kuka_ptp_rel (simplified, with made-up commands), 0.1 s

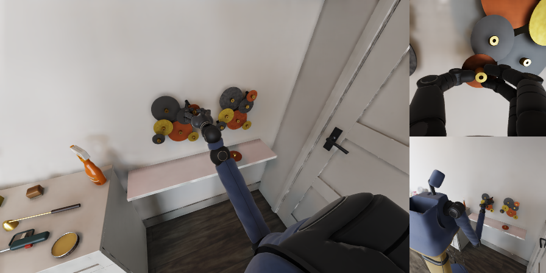R joints 9 14 4 127 4 -50 -79, 838 -387 462, 99 -16 -5, 17 99 2, 12, tips 0 -16 157, 15 20 160, -15 17 160. Torso joints 937. Base. Head -30 38. Camera 129 -50 885, 69 -39 -61, -50 -87 0

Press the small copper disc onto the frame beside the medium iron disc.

PTP_REL {A1 0.57, A2 0.40, A3 0.03, A4 -0.48, A5 -1.00, A6 -0.18, A7 1.07}
GRIP(0.0)
